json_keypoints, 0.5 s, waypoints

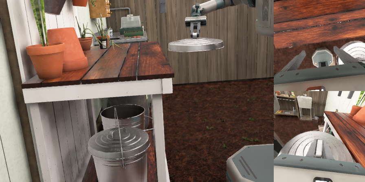R 413 -295 813, 20 84 -50, 97 -23 0, 25. L 617 -4 970, 0 0 -100, 0 -100 0, 128. Camera 714 1503 976, 4 -96 -26, -100 -2 -8
{"right": {"points": [389.0, -395.9, 872.9, 391.1, -289.7, 812.9, 434.7, -299.9, 812.9]}, "left": {"points": [616.8, -4.5, 1090.0, 616.6, -78.3, 969.9, 616.6, 69.7, 970.2]}}

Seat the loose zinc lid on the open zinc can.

{"right": {"points": [388.9, -395.6, 747.6, 402.8, -292.3, 687.3, 422.7, -297.0, 687.3]}, "left": {"points": [616.7, -4.2, 963.6, 616.5, -78.1, 843.5, 616.6, 69.9, 843.6]}}
